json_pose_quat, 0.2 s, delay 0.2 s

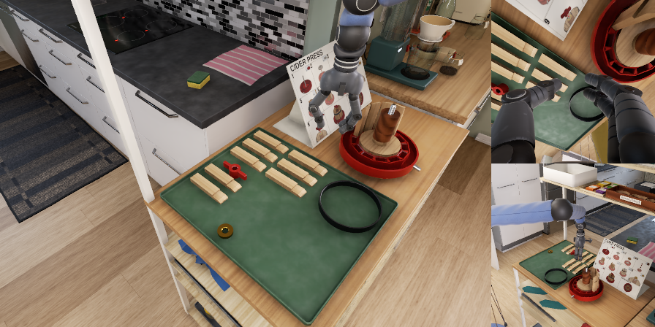R 798 -319 176, -1 1 -100, -70 -71 0, 40, tips 0 -32 177, 15 30 178, -15 31 178. Base. Camera 295 295 736, 61 -38 -69, -53 -85 -1
{"arm": {"position": [0.798, -0.319, 0.176], "rotation": [0.002, -0.925, 0.381, 0.006], "gripper": 0.040, "thumb": [0.000, -0.032, 0.177], "index": [0.015, 0.030, 0.178], "middle": [-0.015, 0.031, 0.178]}, "base": [0.000, 0.000, 0.000]}

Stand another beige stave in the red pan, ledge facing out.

{"arm": {"position": [0.788, -0.218, 0.124], "rotation": [0.000, -0.997, 0.074, 0.001]}}
